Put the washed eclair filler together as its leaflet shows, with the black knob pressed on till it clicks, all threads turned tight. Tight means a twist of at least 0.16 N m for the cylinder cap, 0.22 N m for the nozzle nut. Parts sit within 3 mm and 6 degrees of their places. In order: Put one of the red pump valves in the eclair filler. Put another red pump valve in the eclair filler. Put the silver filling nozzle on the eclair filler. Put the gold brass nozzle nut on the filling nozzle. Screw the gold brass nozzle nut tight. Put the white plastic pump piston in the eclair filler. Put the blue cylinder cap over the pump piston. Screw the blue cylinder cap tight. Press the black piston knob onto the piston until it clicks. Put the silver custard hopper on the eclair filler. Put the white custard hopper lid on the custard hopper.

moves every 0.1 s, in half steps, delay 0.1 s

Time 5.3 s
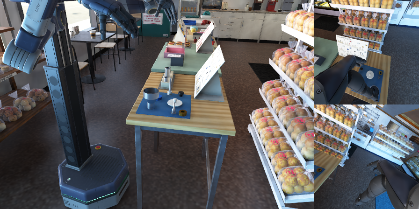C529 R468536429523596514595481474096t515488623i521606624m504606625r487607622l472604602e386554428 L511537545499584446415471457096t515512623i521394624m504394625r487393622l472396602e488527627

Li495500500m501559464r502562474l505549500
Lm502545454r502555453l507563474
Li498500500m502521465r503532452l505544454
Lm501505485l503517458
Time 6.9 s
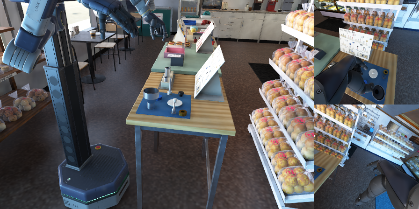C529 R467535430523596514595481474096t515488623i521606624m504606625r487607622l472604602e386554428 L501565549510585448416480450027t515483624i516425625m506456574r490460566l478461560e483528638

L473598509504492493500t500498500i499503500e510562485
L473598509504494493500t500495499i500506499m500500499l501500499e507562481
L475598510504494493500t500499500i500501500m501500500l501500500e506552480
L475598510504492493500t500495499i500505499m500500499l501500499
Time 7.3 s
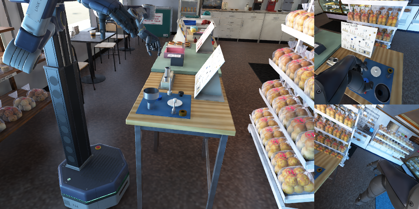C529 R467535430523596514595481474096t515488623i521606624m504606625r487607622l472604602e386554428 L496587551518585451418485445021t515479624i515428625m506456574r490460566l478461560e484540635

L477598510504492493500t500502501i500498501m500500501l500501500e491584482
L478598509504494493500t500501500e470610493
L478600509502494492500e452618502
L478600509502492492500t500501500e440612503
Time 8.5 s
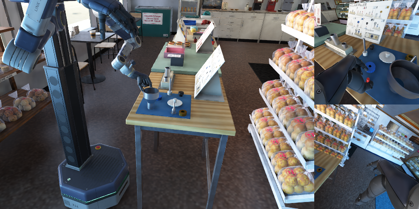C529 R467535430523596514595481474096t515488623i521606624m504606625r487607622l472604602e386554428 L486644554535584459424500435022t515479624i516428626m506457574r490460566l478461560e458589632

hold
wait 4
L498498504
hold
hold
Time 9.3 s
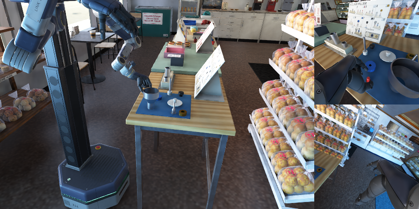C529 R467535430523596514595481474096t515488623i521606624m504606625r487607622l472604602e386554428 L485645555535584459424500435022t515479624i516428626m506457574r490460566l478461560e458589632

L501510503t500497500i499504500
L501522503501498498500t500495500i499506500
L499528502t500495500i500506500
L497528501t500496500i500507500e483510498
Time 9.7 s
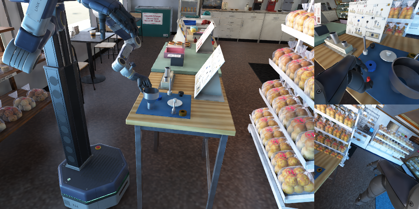C529 R467535430523596514595481474096t515488623i521606624m504606625r487607622l472604602e386554428 L486647555536584459425500434018t515476624i515430626m506457574r490460566l478461560e457589632

L498520504t500496500i501507500e479512502
L498510504t500496500i501507500e480510503
L499504502t500496500i501507500e490506502
Lt500496500i501507500e496502500
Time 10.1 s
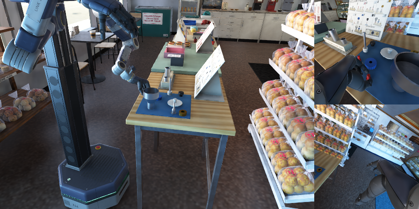C529 R467535430523596514595481474096t515488623i521606624m504606625r487607622l472604602e386554428 L486652555536584460425501434009t515471624i516439626m506456574r490460566l478461560e454592632

Lt500496500i501507500
Lt500496500i501507499
Lt500497499i500505498m500500499
L496500503t501493498i501509497m500500497r500500498l501499498
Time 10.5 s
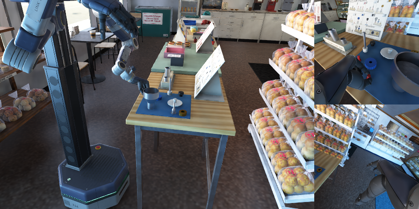C529 R467535430523596514595481474096t515488623i521606624m504606625r487607622l472604602e386554428 L486652555536584460425501434003t515468625i517444627m506456575r490460566l478461560e453592632

Lt501492497i501508497r500500497
Lt500490497i501509497m500500497l501499497
L499498502m500500497r500500497
L499488502t500492498m500500497r500500497l500500498
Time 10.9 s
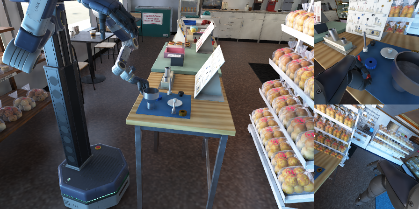C529 R467535430523596514595481474096t515488623i521606624m504606625r487607622l472604602e386554428 L486652555536584460425501434002t515468624i516445626m506456572r490460563l479460557e453592632

L502474505499500502500t501492498m500500497l500500498
L506462519499498502500m500500497r500500497l500500498
L511452535500494500500
L517448554500492500500m500500497r500499498l501499498
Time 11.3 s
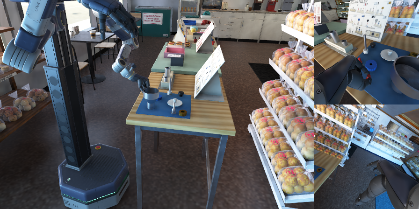C529 R467535430523596514595481474096t515488623i521606624m504606625r487607622l472604602e386554428 L486647556536584460425500434002t515468624i516445626m506456568r490460560l479460555e454590634

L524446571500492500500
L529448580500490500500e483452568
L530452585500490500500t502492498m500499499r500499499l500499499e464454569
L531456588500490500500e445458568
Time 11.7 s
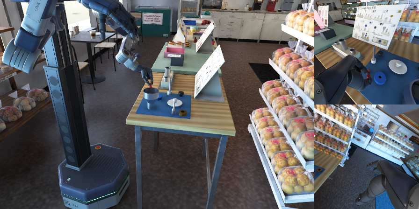C529 R467535430523596514595481474096t515488623i521606624m504606625r487607622l472604602e386554428 L492636570538584462430500429002t515468624i516446626m506456565r490459559l479459553e453581646

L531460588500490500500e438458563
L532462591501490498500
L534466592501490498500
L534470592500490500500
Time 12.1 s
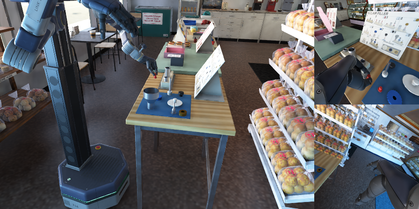C529 R467535430523596514595481474096t515488623i521606624m504606625r487607622l472604602e386554428 L499627590541584465435500424003t515468624i516446626m506455564r490458558l479458552e441571660

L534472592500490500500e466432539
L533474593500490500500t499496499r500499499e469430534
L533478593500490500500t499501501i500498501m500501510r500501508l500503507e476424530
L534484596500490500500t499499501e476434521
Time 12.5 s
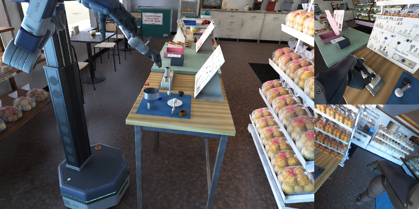C529 R467535430523596514595481474096t515488623i521606624m504606625r487607622l472604602e386554428 L507621610543584468441500419000t516463623i517451624m506455564r490458558l479458552e433556669

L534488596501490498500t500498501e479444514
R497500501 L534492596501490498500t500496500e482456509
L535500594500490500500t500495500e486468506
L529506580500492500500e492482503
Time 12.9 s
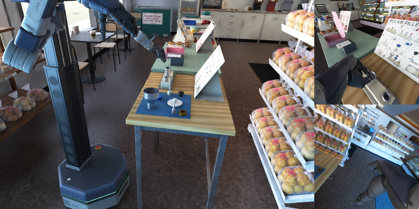C529 R467535430523596514595481474096t515488623i521606624m504606625r487607622l472604602e386554428 L515618630546584472447500415000t516462624i517449625m506456574r490459566l478461559e428543673

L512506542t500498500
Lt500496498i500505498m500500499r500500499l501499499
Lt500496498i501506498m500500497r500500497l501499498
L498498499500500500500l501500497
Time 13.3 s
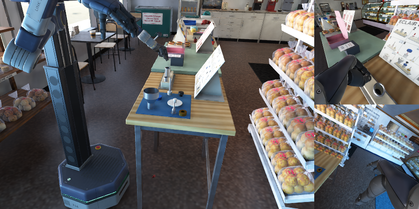C529 R467535430523596514595481474096t515488623i521606624m504606625r487607622l472604602e386554428 L519619641547584473450500413000t515460625i517448625m506456574r490459566l478461559e427541673

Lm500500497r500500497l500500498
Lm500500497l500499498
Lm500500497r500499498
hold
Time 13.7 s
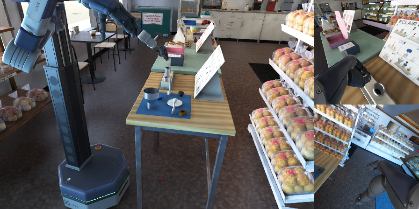C529 R467535430523596514595481474096t515488623i521606624m504606625r487607622l472604602e386554428 L519619641547584473450500413000t515460624i517449625m506456570r490459562l479461556e427541673

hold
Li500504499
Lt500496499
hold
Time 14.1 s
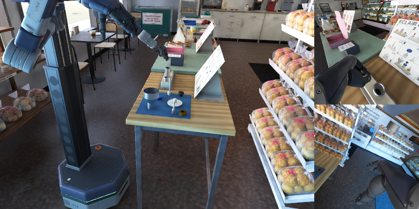C529 R467535430523596514595481474096t515488623i521606624m504606625r487607622l472604602e386554428 L519619641547584473450500413000t515460624i517449625m506456568r490459561l479460555e427541673

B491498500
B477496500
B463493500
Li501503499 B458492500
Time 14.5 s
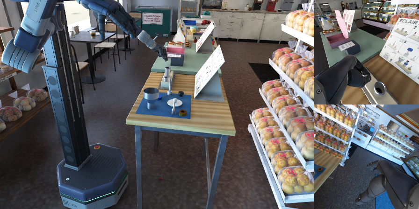C529 R465536431522596514595482474096t515488623i521606624m504606625r487607622l472604602e381554429 L517620641546585473450499413000t515461624i517450625m506456568r490459561l479460555e422541674

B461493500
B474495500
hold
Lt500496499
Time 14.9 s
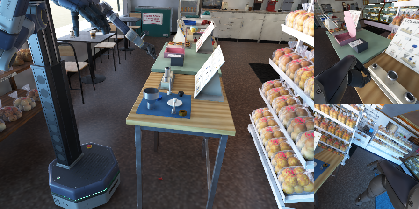C529 R443534434524596514594480474096t515488623i521606624m504606625r487607622l472604602e366554431 L496618645547584473450500413000t515461624i517449625m506456568r490459561l479460555e406541677

hold
hold
hold
hold
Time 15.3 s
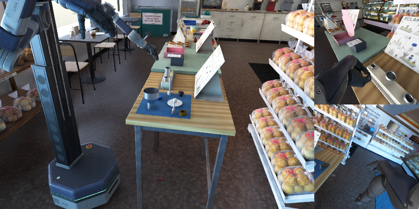C529 R450536433522596514595482474096t515488623i521606624m504606625r487607622l472604602e366554431 L501620644546585473450499413000t515461624i517449625m506456568r490459561l479460555e407541676

hold
hold
hold
Lt500497499
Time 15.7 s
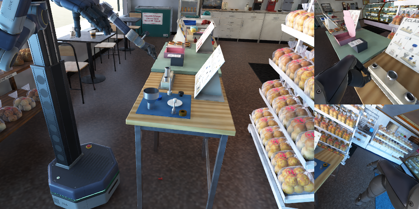C529 R446535433523596514595481474096t515488623i521606624m504606625r487607622l472604602e366554431 L498619644547584473450500413000t515461624i517449625m506456568r490459561l479460555e407541677

L497500496500502500500t500498498i500502499
L490502484502510501500t500506500i499493501m500500502r500501501l500501501
L487506469503518504500t500515500i498482501m500500505r500502503l500501503
L485510454505528507500t500519500i498478500m500500506r500501505l500501504
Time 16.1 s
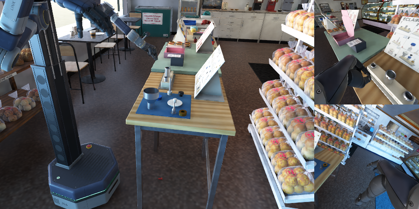C529 R447535433523596514595481474096t515488623i521606624m504606625r487607622l472604602e366554431 L499620642545585472447500415000t515462624i517448625m506456569r490459561l479460555e407541676

L484514444505534507500m500500502e523482498
L483514442505534507500m500500502
L478514442507534508500t500502500
L476514442508536506500
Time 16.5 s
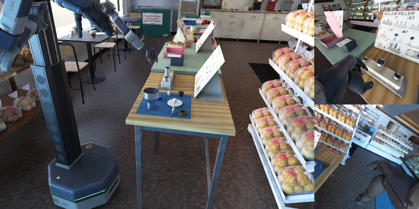C529 R447535433523596514595481474096t515488623i521606624m504606625r487607622l472604602e366554431 L495623631534588466429500429023t515480624i515427625m507456573r490460566l479461559e411538676

L472514445509538505500e527486496
L471514447508536506500
L471512447508536506500i500501500
L470512449509536505500
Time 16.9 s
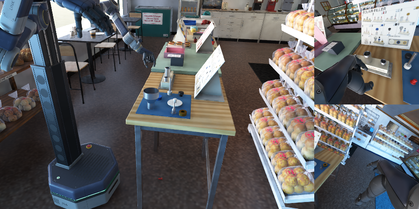C529 R447535433523596514595481474096t515488623i521606624m504606625r487607622l472604602e366554431 L489626619520592465413500451024t515480624i515426625m507456575r490460566l479461559e417536675

L468514452510536503500
L468512452510536503500e535492489
L467512454510536503500e539488489
L468512457510536503500
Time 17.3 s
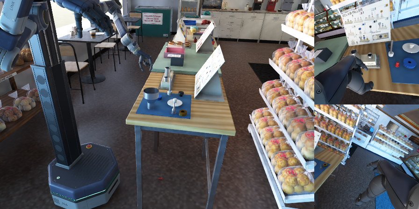C529 R447535433523596514595481474096t515488623i521606624m504606625r487607622l472604602e366554431 L482629608508594468403500476023t515480624i515427625m507456575r490460566l479461559e423534673

L466512458511536501500
L465510459509536500500
L466510462509536500500
L466510465510536498500
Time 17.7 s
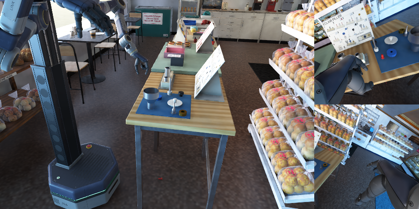C529 R447535433523596514595481474096t515488623i521606624m504606625r487607622l472604602e366554431 L475632599499597475400500504023t515480624i515427625m507456575r490460566l479461559e429534671

L466510465510536498500e527504487
L465510464510536498500e525510486
L466510465509536496500e529508483
L467510467509536496500e530508482
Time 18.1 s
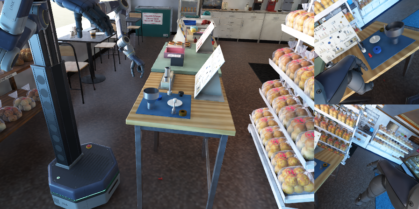C529 R447535433523596514595481474096t515488623i521606624m504606625r487607622l472604602e366554431 L467634591494598483405499531023t515480624i515427625m507456575r490460566l479461559e435535668

L466508469509536496500e520512488
L466508469509536496500e514518491
L468508470508536493500e512522490
L468508470508536493500e510522494
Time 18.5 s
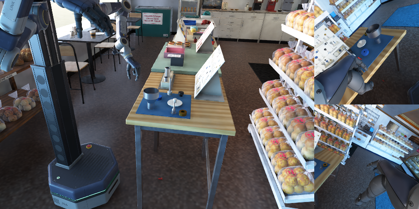C529 R447535433523596514595481474096t515488623i521606624m504606625r487607622l472604602e366554431 L460637584494600492417500555023t515480624i515427625m507456575r490460566l479461559e440537665

L468508470507536495500e508524493
L468506470506536492500e510524489
L469506473506536492500e510522489
L469506473506536492500e510522489
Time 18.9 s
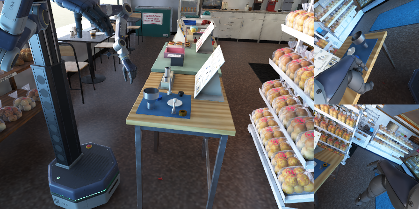C529 R447535433523596514595481474096t515488623i521606624m504606625r487607622l472604602e366554431 L454638578499600499435500576023t515480624i515427625m507456575r490460566l479461559e441543663

L471506474505534491500e511522488
L473506477505532491500e510520489
L478504482504526493500e508514493
L482502486502520496500e506510492
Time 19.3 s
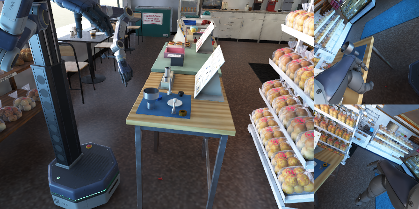C529 R447535433523596514595481474096t515488623i521606624m504606625r487607622l472604602e366554431 L448640572505600503457500590023t515480624i515427625m507456575r490460566l479461559e443548661

L488502492501512498500e505506494
Le505502496
hold
hold
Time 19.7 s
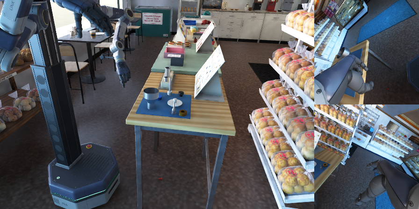C529 R447535433523596514595481474096t515488623i521606624m504606625r487607622l472604602e366554431 L446640570508600503466500594023t515480624i515427625m507456575r490460566l479461559e444549660

hold
R497500501 L497502501
R497506501e500508500 L497508501e501508498
R497514501e500516500 L499514502e503514499
R498520504e503522499 L499520502e503520499
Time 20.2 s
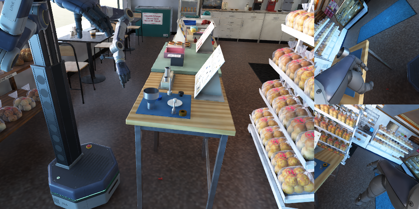C529 R447536433523596514595481474096t515488623i521606624m504606625r487607622l472604602e366555431 L446641570508600503466500594023t515480624i515427625m507456575r490460566l479461559e444550660

R499526502e503526499 L498526499e503526499
R499532502e502532501 L497532501e501534498
R497538501e500540500 L499538502e500538500
R496542503e500544500 L499544502e500544500
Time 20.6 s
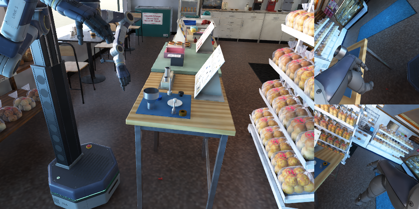C529 R447542433523596514595481474096t515488623i521606624m504606625r487607622l472604602e366561431 L446647570508600503466500594023t515480624i515427625m507456575r490460566l479461559e444556660

R496548503e499548502 L497550501e498548499
R497546501e499546502 L497546501e498546499
R497542501e502542501 L497542501e500542500
R499538502e503540499 L499538502e503538499
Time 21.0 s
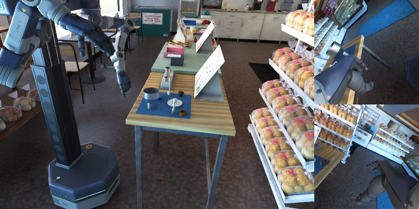C529 R447552433523596514595481474096t515488623i521606624m504606625r487607622l472604602e365571432 L446658570508600503466500594023t515480624i515427625m507456575r490460566l479461559e444566660

R499538502e503540499 L499538502e503538499
R499542502e500542500 L499542502e501542498
R496538503e500540500 L497540501e501540498
R496534503e502538501 L497536501e503536499
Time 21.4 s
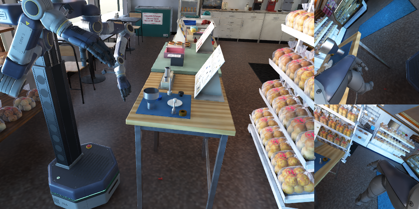C529 R447562433523596514595481474096t515488623i521606624m504606625r487607622l472604602e365580432 L446667570508600503466500594023t515480624i515427625m507456575r490460566l479461559e444575660

R497534501e503536499 L499536502e503536499
R499540502e501540498 L499540502e503540499
R499542502e500544500 L500542500e501544498
R497540501e502542501 L500540500e501542498
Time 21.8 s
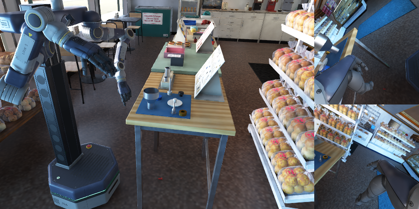C529 R447570433523596514595481474096t515488623i521606624m504606625r487607622l472604602e365589432 L446675570508600503466500594023t515480624i515427625m507456575r490460566l479461559e444584660

R497538501e502540501 L497538501e501538498
R499534502e501536498 L497534501e503534499
R499538502e500538500 L499538502e503540499
R497540501e500542500 L499542502e501542498
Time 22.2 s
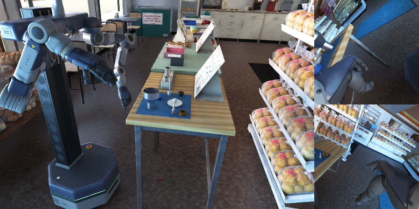C529 R447579433523596514595481474096t515488623i521606624m504606625r487607622l472604602e365598432 L446684570508600503466500594023t515480624i515427625m507456575r490460566l479461559e444592660

R497538501e502540501 L499540502e501540498
R498536504e502538501 L497538501e501538498
R498534504e500536500 L499536502e501536498
R497536501e500536500 L499536502e501536498
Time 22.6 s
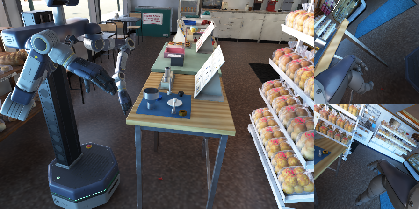C529 R447587433523596514595481474096t515488623i521606624m504606625r487607622l472604602e365606432 L446693570508600503466500594023t515480624i515427625m507456575r490460566l479461559e444601660

R497538501e500538500 L500536500e500538500
R499534502e503536499 L498534499e503536499
R499536502e503538499 L499538502e503538499
R497542501e500542500 L499544502e500542500
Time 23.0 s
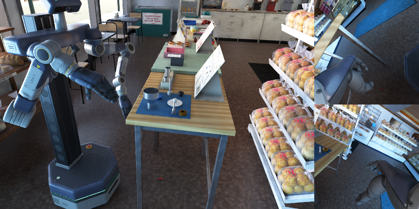C529 R447596433523596514595481474096t515488623i521606624m504606625r487607622l472604602e365614432 L446701570508600503466500594023t515480624i515427625m507456575r490460566l479461559e444609660

R497542501e500542500 L499542502e500542500
R499540502e502542501 L497540501e503540499
R499536502e503538499 L499538502e503538499
R497538501e501540498 L500538500e503540499
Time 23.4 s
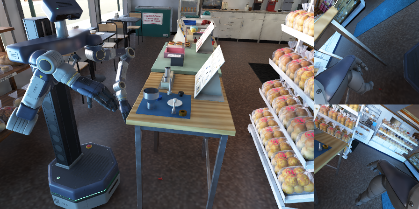C529 R447605433523596514595481474096t515488623i521606624m504606625r487607622l472604602e365624432 L446710570508600503466500594023t515480624i515427625m507456575r490460566l479461559e444618660

R497542501e500544500 L500542500e501544498
R497542501e500542500 L497542501e501542498
R499538502e502540501 L497540501e501540498
R499536502e502538501 L499536502e500536500
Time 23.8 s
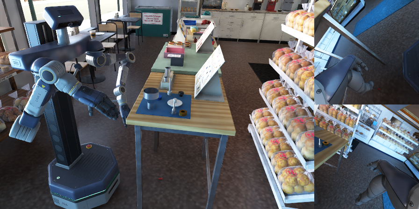C529 R447614433523596514595481474096t515488623i521606624m504606625r487607622l472604602e365633432 L446719570508600503466500594023t515480624i515427625m507456575r490460566l479461559e444628660

R499534502e500536500 L500534500e500536500
R497534501e500536500 L500536500e503536499
R497534501e501536498 L497536501e503536499
R499538502e501540498 L499538502e503538499
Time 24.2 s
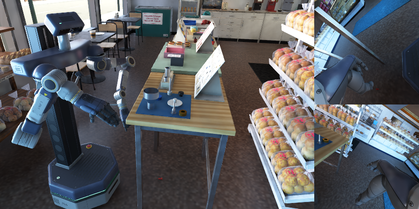C529 R447622433523596514595481474096t515488623i521606624m504606625r487607622l472604602e365641432 L446727570508600503466500594023t515480624i515427625m507456575r490460566l479461559e444636660

R499540502e503542499 L499540502e502540501
R499538502e503540499 L498538499e503540499
R497532501e503534499 L498532499e503534499
R497524501e501528498 L500526500e503528499
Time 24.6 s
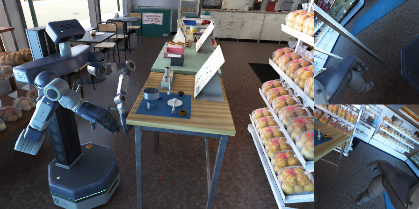C529 R447631433523596514595481474096t515488623i521606624m504606625r487607622l472604602e366649431 L446735570508600503466500594023t515480624i515427625m507456575r490460566l479461559e444644660

R499518502e501520498 L499520502e503520499
R499514502e501514498 L499514502e501514498
L499508502e501508498
hold
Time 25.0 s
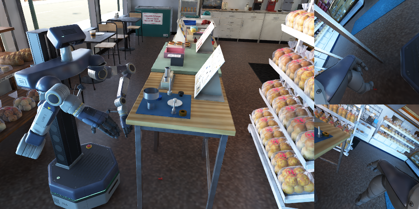C529 R447635433523596514595481474096t515488623i521606624m504606625r487607622l472604602e366654431 L446740570508600503466500594023t515480624i515427625m507456575r490460566l479461559e444649660

hold
hold
hold
R499506502 L500506500
R499512502e502516501 L500514500e500514500
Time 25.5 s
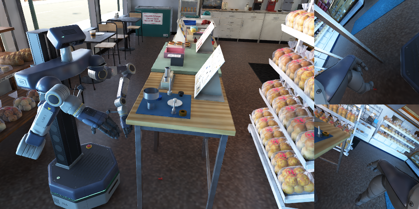C529 R447635433523596514595481474096t515488623i521606624m504606625r487607622l472604602e366654431 L446740570508600503466500594023t515480624i515427625m507456575r490460566l479461559e444649660

R497520501e503524499 L499522502e502522501
R497528501e501530498 L497528501e502530501
R499536502e500536500 L500536500e503536499
R499544502e499544502 L500544500e501544498
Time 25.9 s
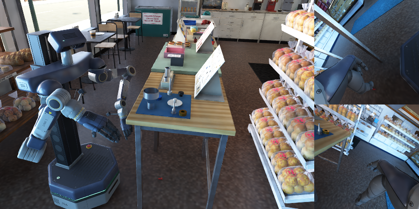C529 R447641433523596514595481474096t515488623i521606624m504606625r487607622l472604602e366659431 L446746570508600503466500594023t515480624i515427625m507456575r490460566l479461559e444654660

R499550502e498552504 L500552500e498550499
R497548501e499548502 L499548502e497548501
R497544501e499546502 L497544501e500544500
R499542502e500542500 L497542501e500542500
